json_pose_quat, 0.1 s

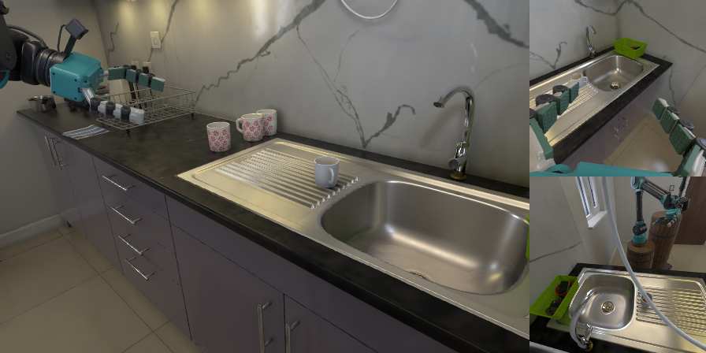R 419 368 319, 93 3 -37, -6 -97 -24, 116. Camera 614 -264 441, 0 91 -41, 100 -2 -5
{"arm": {"position": [0.419, 0.368, 0.319], "rotation": [0.081, -0.821, 0.094, -0.558], "gripper": 0.116}}

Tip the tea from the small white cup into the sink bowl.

{"arm": {"position": [0.451, 0.386, 0.311], "rotation": [0.104, -0.841, 0.149, -0.509]}}
